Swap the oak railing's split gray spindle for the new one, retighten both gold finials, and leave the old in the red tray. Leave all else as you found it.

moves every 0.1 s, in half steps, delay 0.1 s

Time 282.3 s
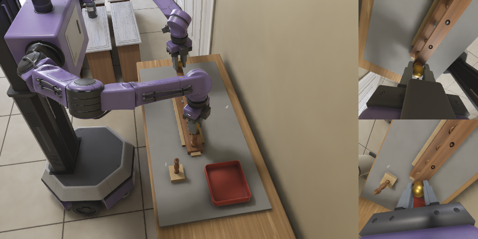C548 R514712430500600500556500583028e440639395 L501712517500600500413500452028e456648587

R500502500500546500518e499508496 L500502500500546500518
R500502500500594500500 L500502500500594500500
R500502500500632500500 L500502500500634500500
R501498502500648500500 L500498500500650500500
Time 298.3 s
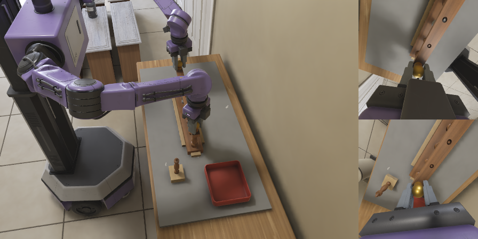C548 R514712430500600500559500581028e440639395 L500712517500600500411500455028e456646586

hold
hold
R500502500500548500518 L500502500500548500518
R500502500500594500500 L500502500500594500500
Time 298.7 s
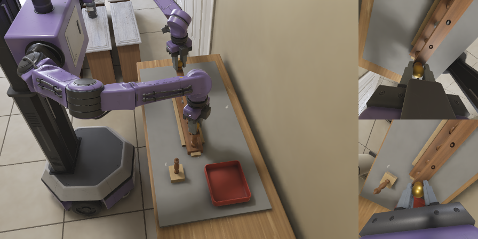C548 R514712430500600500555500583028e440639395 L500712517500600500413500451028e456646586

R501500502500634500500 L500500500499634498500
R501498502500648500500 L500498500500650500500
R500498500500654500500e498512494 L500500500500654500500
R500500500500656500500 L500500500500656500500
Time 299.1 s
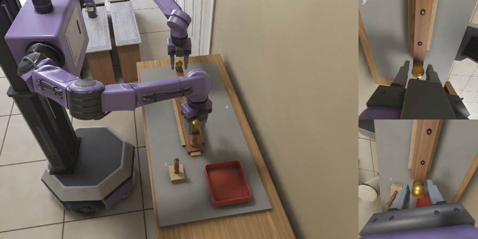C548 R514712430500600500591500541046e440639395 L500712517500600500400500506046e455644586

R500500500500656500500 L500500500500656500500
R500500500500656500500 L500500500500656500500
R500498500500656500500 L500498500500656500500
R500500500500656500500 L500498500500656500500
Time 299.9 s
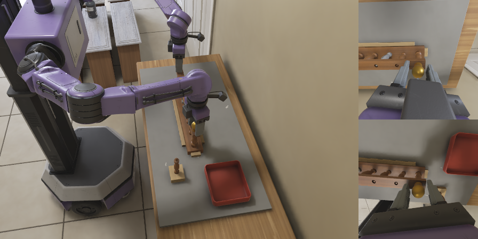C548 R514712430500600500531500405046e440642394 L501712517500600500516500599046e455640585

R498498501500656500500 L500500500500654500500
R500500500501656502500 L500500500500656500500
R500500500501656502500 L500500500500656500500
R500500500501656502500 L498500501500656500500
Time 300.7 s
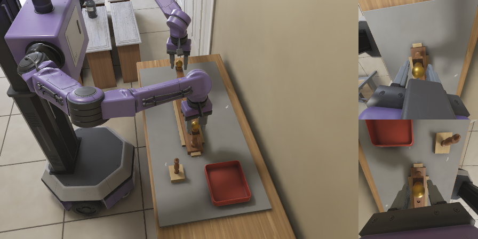C548 R514712430500600501402500478046e439644393 L500712517501600500597499475046e454638584

R500500500501610502500 L500500500501610502500
R498500501501564502460 L501500502500564500460
R500500500500528500460 L500500500500528500460
R500498500500502500468 L500500500500502500471
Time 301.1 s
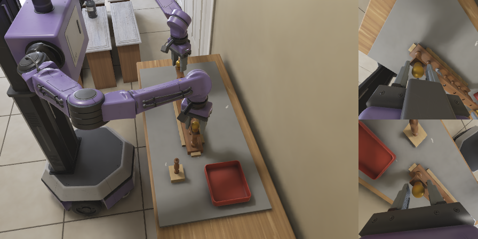C548 R514712430500600501410500543031e439646393 L501712517500600500561500421029e454637584

R500498500500456500500 L500500500500456500500
R500498500500408500500 L500500500500408500500
R500498500499372498500 L500500500500372500500
R500498500499354498500 L500500500500354500500
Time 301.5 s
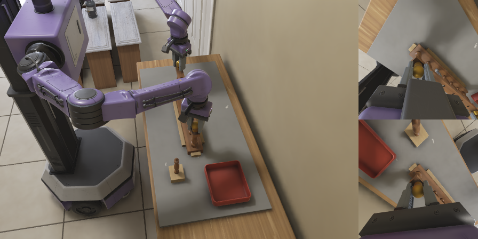C548 R514712430500600501404499529028e439645393 L501712517500600500572500430028e454637584

R500498500499348498500 L500500500500348500500
R500498500499344498500 L500500500500344500500
R500498500499344498500 L500500500500344500500
R500498500501344497500 L500500500500344500500
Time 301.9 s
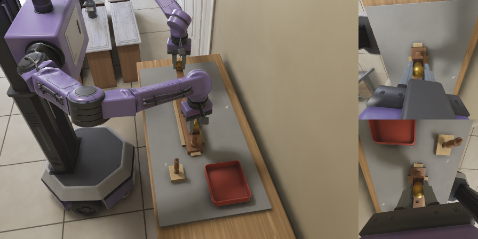C548 R514712430499600500412500453028e440644394 L501712517500600500600500502028e454638584

R500498500501344497500 L500500500500344500500
R500500500501344497500 L500500500500344500500
R501500502501344497500 L500500500500344500500
R501500502502344499500 L500500500500344500500e502516506
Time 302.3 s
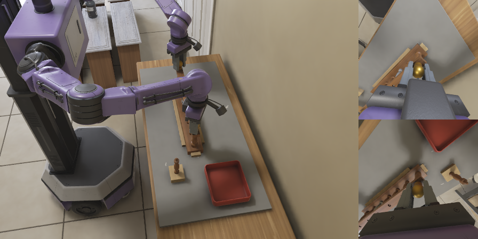C548 R514712430499600500476500403028e440642394 L501712517500600500565500576028e455639585

R501500502502344499500 L500500500500344500500
R501500502502344499500 L500500500500344500500
R501500502502342499500 L500500500500344500500
R501500502502342499500 L500500500500344500500
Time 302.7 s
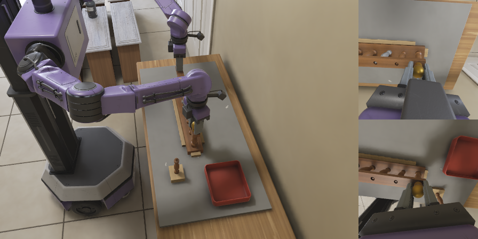C548 R514712430500600500556500417028e440641394 L501712517500600500488500599028e455641585

R501500502500344500500 L500502500500344500500
R501500502500344500500e500500500 L500502500500344500500
R500500500500344500500 L500502500500344500500
R500500500500344500500 L500502500500342500500
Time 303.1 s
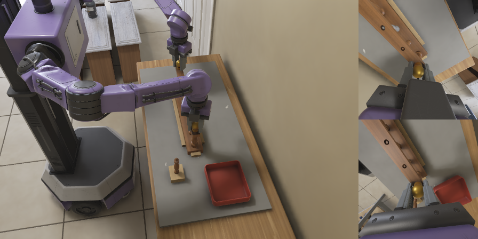C548 R514712430500600500599500487028e440640395 L501712517500600500418500557028e455643586

R500500500500344500500 L498502501500342500500
R500500500500352500500 L500502500500350500500
R500500500500390500500 L500502500500390500500
L500502500500436500500
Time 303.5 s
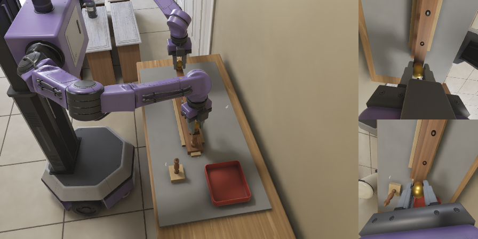C548 R514712430500600500577499564028e440639395 L501712517500600500403500477028e455645586

R500500500500472500500
hold
hold
hold
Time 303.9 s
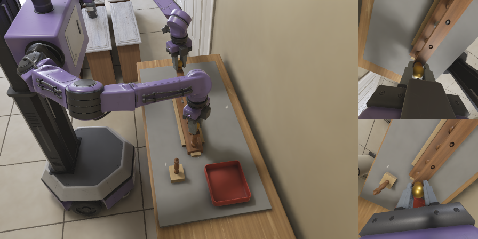C548 R514712430500600501556499583028e440639395 L501712517500600500413500451028e456646587

R500494500 L500496500
R500488500 L500490500
R500482500 L500484500
R498480501 L500480500
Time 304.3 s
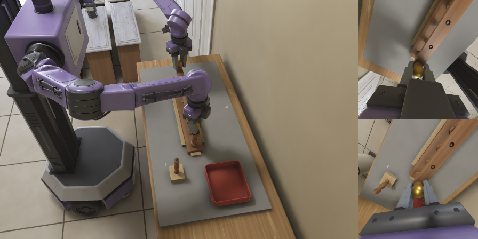C548 R514712430500600501555499583028e439639395 L501712517500600500413500451028e456646587

L498484501
R498492501
hold
hold
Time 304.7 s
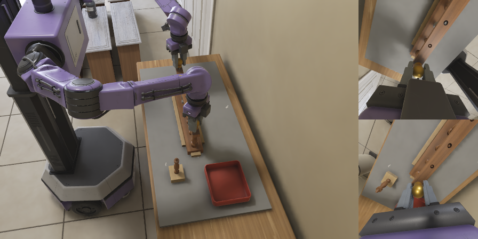C548 R514709430500600501555499583028e439638395 L500709517500600500413500451028e455645587

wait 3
R482488498500512500500 L487488499500504500500
R464480496500522500500 L470480494500508500500
R446482492500536500500 L441482490500516500500
R433492491500542500500 L417496488500522500500
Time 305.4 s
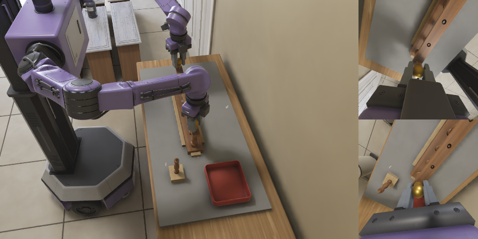C548 R512708430500600501559499581028e437637393 L499708516500600500412500453028e455644587

R427504488501548502500 L405516486500528500500
R427514488501550502500 L405538486500530500500
R432526489501550502500 L420562487501530502500
R439540491501550502500 L439584491501526502500
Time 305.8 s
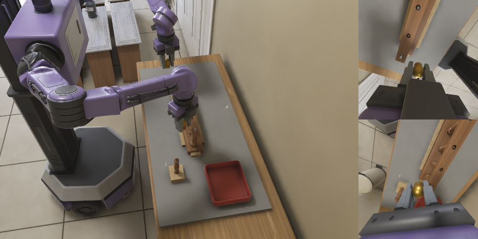C548 R502708428501600501577499564028e430638387 L486709514501600500406501465028e454644591

R450564493501550502500 L462600495501522502500
R462588495498550501500 L478608498498520501500
R473614497498550501500 L487606499498516501500
R482624498500548500500 L491598499500514500500
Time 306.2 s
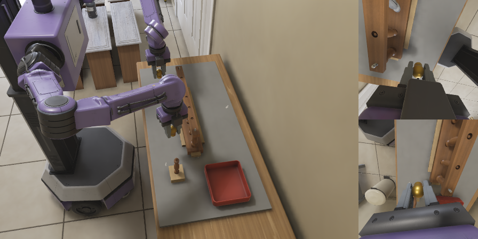C548 R493716427500600501591500541028e424642382 L478723513500600501403500477028e455650591

R487614500500540500500 L493576498500510500500
R491594499502530499500 L496556500
R494570500 L498538501499504498500
R496548501 L498530501
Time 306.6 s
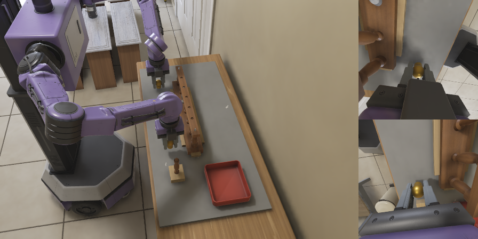C548 R491734427500600500598500519028e427648383 L477737513500600500401500484028e455657590

R498528501500504500500
R500514500500502500518 L500510500500500500518
hold
hold
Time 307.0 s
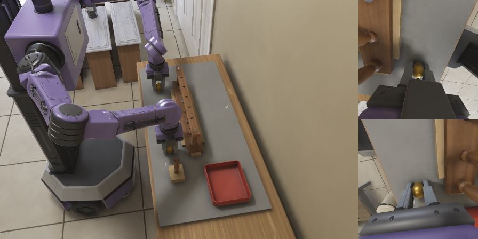C548 R490741427500600501599500515039e428650383 L477741513500600500401500484035e456659589

hold
hold
hold
R500478500 L499472498498500501500
R500456500502502499500 L500442496497500499500
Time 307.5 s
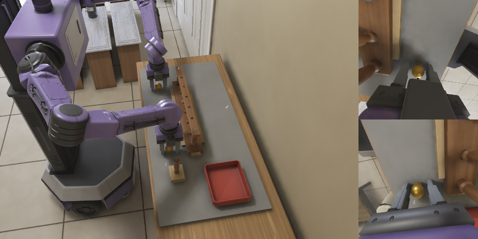C548 R490741427500600501599500515046e428650383 L477741513500600500401500484046e456659589

R501426502504502499500e470490483 L504408488493500498500
R497410503508504499500e468488484 L509390479490500497500
R495408508517506500500e458494477 L523388458482500498500
R493416511526510501500 L535394434473500497500
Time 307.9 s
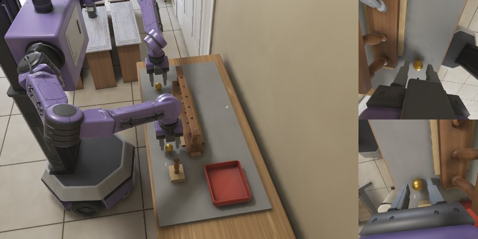C548 R490732427500600502599499514046e425648381 L478730511501600497401501484046e455654591

R492432514533514503500 L547404414466500495500
R491446516536514504500 L556414405464500494500
R491454516537514501500 L565424399462500495500
R489458517537514501500 L573436398461500493500
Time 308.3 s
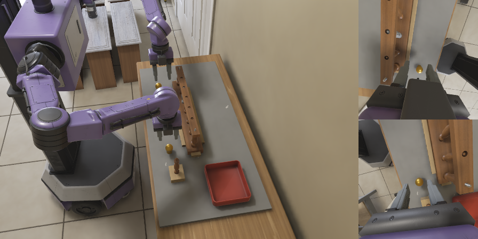C548 R489720429500598517600498508046e418649378 L484714500503598482401500484046e455651589

R489458517537514501500 L587458402462500495500
R491458516535514502500 L595478410466500494500
R491462516533514503500 L587496425473500495500
R493466515530512502500 L573504443479500495500
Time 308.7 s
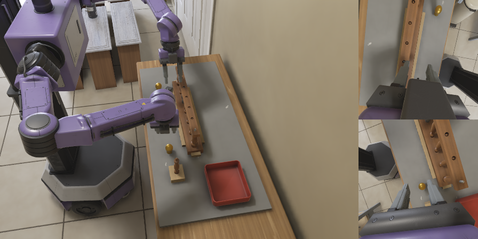C548 R487714431502593536600498500046e412651375 L496706485505593463401500485046e458654581

R493474511524510502500 L550506462486500497500
R496482506 L532506477490500497500
R497490503509504501500
hold
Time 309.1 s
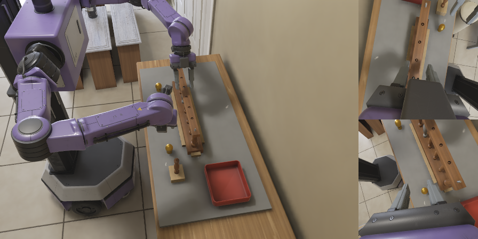C548 R487709433503587549600499494046e408653374 L506706477507589455401500485046e459658574

hold
hold
L500500500
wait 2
L502518489
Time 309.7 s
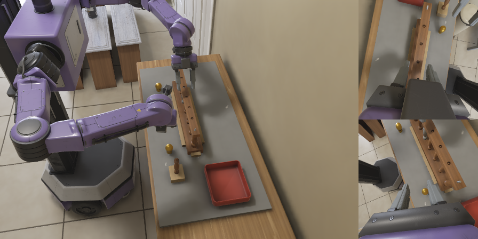C548 R486709433504586550600500493046e407653374 L507707477507588454401500485046e459659573

L503536480
L504552471
L507554472499498498500
L504540477
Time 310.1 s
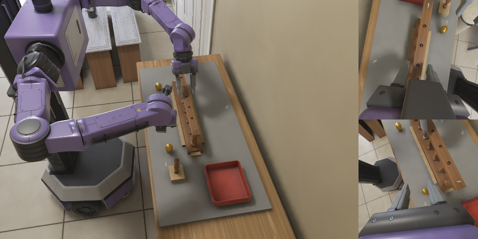C548 R486709433504586550600500493046e407653374 L507712473507589454401500485046e459661571

L502522489
hold
L500504500500500500460
L500502500500500500460
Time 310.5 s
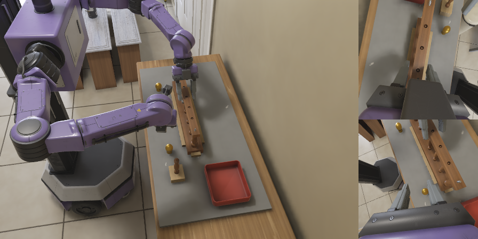C548 R486709433504586550600500493046e407653374 L508716471508588454401501484046e459663568

L500500500500500500460
L500500500500500500490
L500500500500500500490
L500500500500500500490
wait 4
L500482500
L500464500
R500498500 L501448502
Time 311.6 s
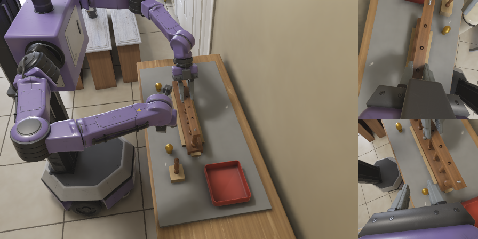C548 R486709433504586550600500493046e407653374 L508716471508588454401501484028e459663568

L502444506
L514452520
L528464535
L537478544
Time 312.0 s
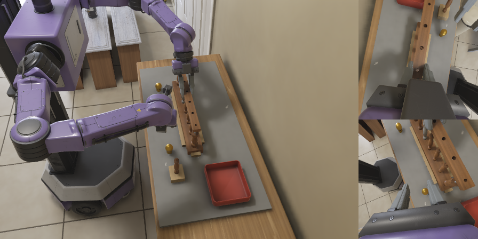C548 R486708433504586550600500493046e407653374 L508708472508588454401501484028e459659569

L536488544
L528494536
L520498525
hold
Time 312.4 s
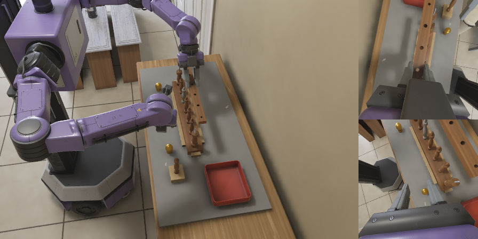C548 R487708433504586550600500493046e407653374 L514705479508588454401501484028e459658571

hold
hold
hold
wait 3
L512500527
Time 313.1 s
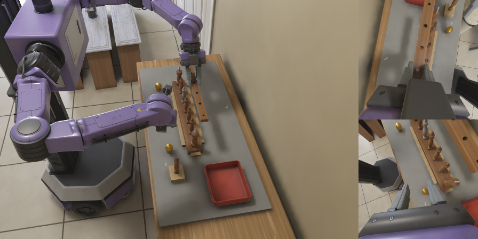C548 R486708433504586550600500493046e407653374 L515705480508588454401501484028e459658572

L523504557
L538506591498500501500
L547512609
L547532610
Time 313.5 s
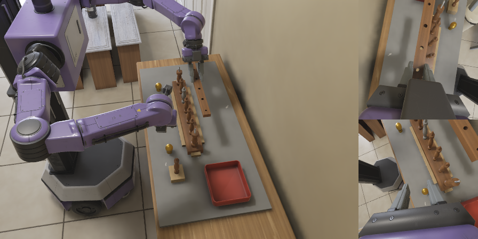C548 R486708433504586550600500493046e407653374 L519706489508588454401500484028e458658576

L543556599
L531588572
L518610542
L507624519
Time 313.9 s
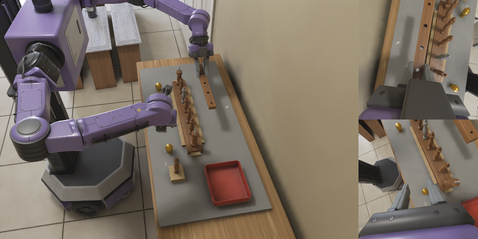C548 R486708433504586550600500493046e407653374 L525715503507588453401500485028e457662583

L502624506
L501606502
L498582501
L498558501
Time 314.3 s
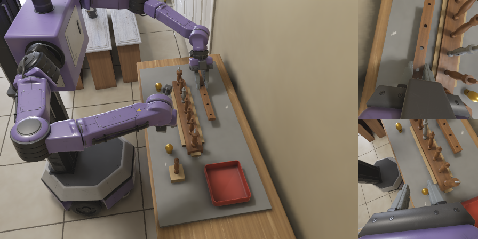C548 R487708433504586550600500493046e407653374 L526733504507588453401500484028e456671582

L498542501
hold
L500512500500500500518
hold
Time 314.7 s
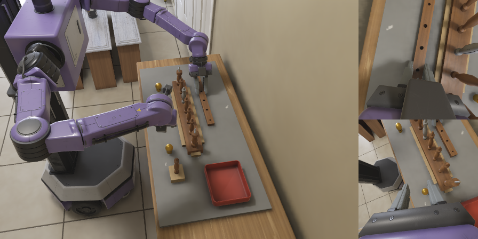C548 R486708433504586550600500493046e407653374 L525740505508588453401500484028e455675580

hold
hold
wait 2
R510496528 L499472503
R523490557 L498444505500500500490
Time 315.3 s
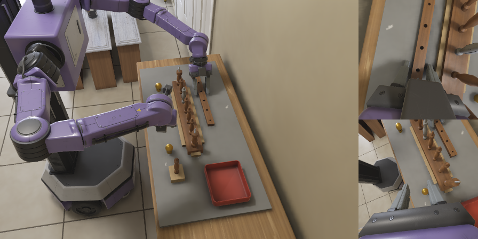C548 R486708433504586550600500493046e407653374 L525740505508588453401500484046e455675580

R537484589 L498408507
R545480605 L496388506
R549478614 L491376499
R550478618500500500489 L483372489
